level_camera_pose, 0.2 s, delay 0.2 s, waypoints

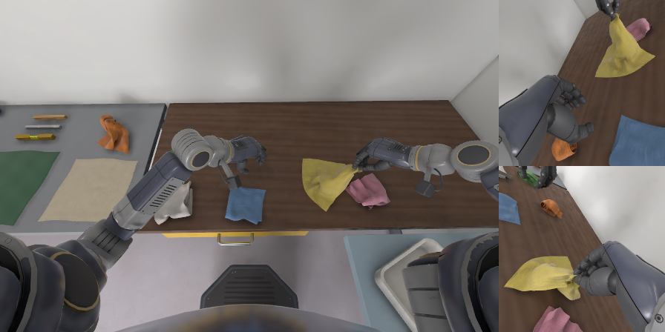R 331 513 323, -14 98 15, -66 -20 72, 0, tips 15 47 123, 23 58 127, 5 44 122, -13 47 122, -28 49 109. L 10 523 333, 15 98 11, -79 18 -58, 36, tips 15 -22 124, 21 -72 125, 4 -72 125, -12 -73 122, -28 -74 109. Base. Head 0 57. Camera 1471, 0 84 54, 100 0 0
R583628331486598515434480572000t500500500i500500500m500500500r500500500l500500500 L502631333515598511421518442036t500500500i500500500m500500500r500500500l500500500 B500500500 E500500

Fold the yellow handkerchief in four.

R584629332487598515435480573000t505534478i496474488m500496498 L506632332513599510423517439036 B501501500
